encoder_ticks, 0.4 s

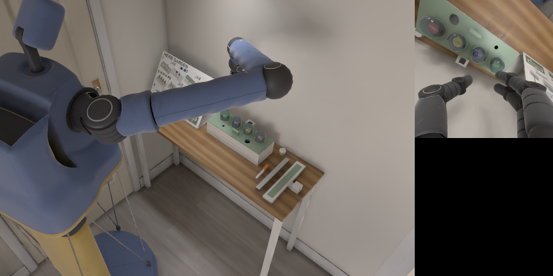R joints 109 55 -121 105 -62 1 36, 790 -393 247, 19 6 -98, -22 97 2, 46, tips 0 -35 176, 15 33 178, -15 33 178. Torso joints 824. Base. Camera -535 -935 1441, 61 32 -72, 47 -88 0
3291,2672,667,3241,1339,2055,2455,46,0,-35,176,15,33,178,-15,33,178,824,0,0,2048

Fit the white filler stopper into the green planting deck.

3325,2733,659,3188,1284,2086,2467,45,0,-34,176,15,32,178,-15,33,178,825,0,0,2048
